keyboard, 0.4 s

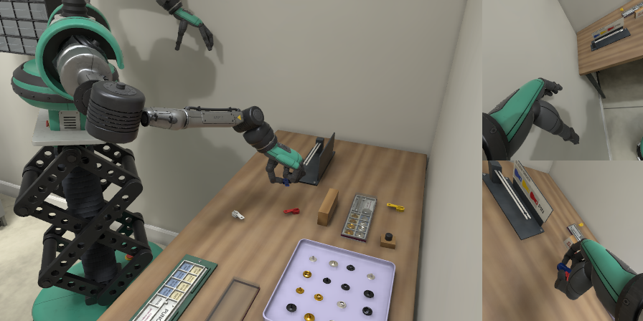R 115 541 901, 0 100 1, 100 0 4, 5, tips 18 32 107, 18 59 108, 6 45 63, -10 43 56, -22 42 51. L -175 290 1457, 0 100 1, -100 0 0, 96, tips 15 12 123, 21 -106 124, 4 -106 125, -13 -107 122, -28 -104 102. Base. Camera 597, 0 46 89, 100 1 0

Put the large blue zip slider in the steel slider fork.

R> d29 w64 e28 x5
